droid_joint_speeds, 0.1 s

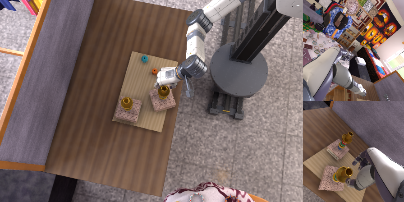R joints 33 40 -3 90 3 -108 66, 550 -542 229, 3 1 -100, 18 -98 0, 27, tips 14 18 124, 15 75 125, 6 44 74, -10 40 66, -21 40 59. L joints 52 13 -18 117 38 -74 92, 586 18 552, 25 -95 -20, -97 -26 -2, 96, tips 15 12 123, 21 -106 124, 4 -106 125, -13 -107 122, -28 -104 102. Torso joints 843. Camera 947 -542 1409, -26 -4 -96, -20 98 2

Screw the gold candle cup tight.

[0.01, 0.00, 0.00, -0.01, 0.00, 0.00, -0.01, 0.72, 0.000, 0.000, 0.000, 0.000, 0.000, 0.000, 0.000, 0.000, 0.000, 0.000, 0.000, 0.000, 0.000, 0.000, 0.000, 0.00, 0.00, 0.00, 0.00, 0.00, 0.00, 0.00, 0.00, 0.000, 0.000, 0.000, 0.000, 0.000, 0.000, 0.000, 0.000, 0.000, 0.000, 0.000, 0.000, 0.000, 0.000, 0.000, 0.000]
